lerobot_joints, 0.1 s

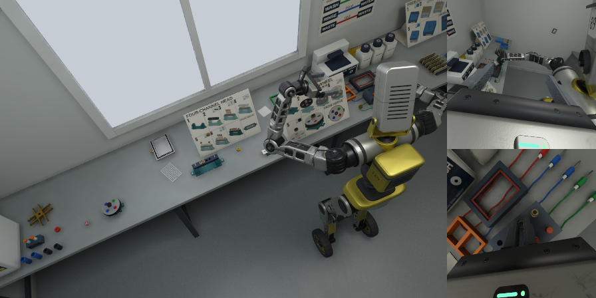R joints 40 59 -46 86 -138 68 56, 537 -454 89, 44 -27 -86, -53 -85 0, 11. L joints 72 38 -15 108 -56 82 -11, 346 98 559, -5 -97 -25, -100 5 3, 110. Torso joints 455. Base. Camera -469 761 1629, 55 -8 -83, -36 -92 -15
{"right_j1.pos": 39.7, "right_j2.pos": 59.0, "right_j3.pos": -45.6, "right_j4.pos": 86.3, "right_j5.pos": -138.5, "right_j6.pos": 68.0, "right_j7.pos": 55.7, "right_grip.pos": 10, "left_j1.pos": 71.5, "left_j2.pos": 37.7, "left_j3.pos": -15.1, "left_j4.pos": 108.3, "left_j5.pos": -56.1, "left_j6.pos": 81.9, "left_j7.pos": -11.1, "left_grip.pos": 100, "t1.pos": 455.0, "forward.pos": 0.0, "left.pos": 0.0, "turn_left.pos": 0.0}

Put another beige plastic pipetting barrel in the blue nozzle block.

{"right_j1.pos": 40.0, "right_j2.pos": 62.1, "right_j3.pos": -44.9, "right_j4.pos": 87.9, "right_j5.pos": -133.1, "right_j6.pos": 65.4, "right_j7.pos": 47.1, "right_grip.pos": 0, "left_j1.pos": 71.5, "left_j2.pos": 37.7, "left_j3.pos": -15.1, "left_j4.pos": 108.3, "left_j5.pos": -56.1, "left_j6.pos": 81.9, "left_j7.pos": -11.1, "left_grip.pos": 100, "t1.pos": 455.0, "forward.pos": 0.1, "left.pos": 0.0, "turn_left.pos": 0.0}
